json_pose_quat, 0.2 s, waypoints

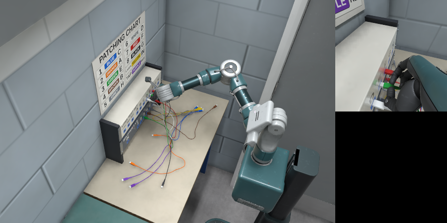R 642 -315 211, 52 -2 -86, -5 -100 0, 0, tips 17 36 106, 19 56 108, 7 45 62, -10 43 56, -22 42 51. Base. Camera 145 774 1345, 25 -65 -72, -92 -39 4
{"arm": {"position": [0.642, -0.315, 0.211], "rotation": [0.005, 0.963, -0.025, 0.268], "gripper": 0.000, "thumb": [0.017, 0.036, 0.106], "index": [0.019, 0.056, 0.108], "middle": [0.007, 0.045, 0.062], "ring": [-0.010, 0.043, 0.056], "little": [-0.022, 0.042, 0.051]}, "base": [0.000, 0.000, 0.000]}

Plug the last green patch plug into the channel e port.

{"arm": {"position": [0.644, -0.315, 0.210], "rotation": [0.004, 0.963, -0.024, 0.267], "thumb": [0.019, 0.048, 0.099], "index": [0.021, 0.044, 0.100], "little": [-0.021, 0.041, 0.051]}}
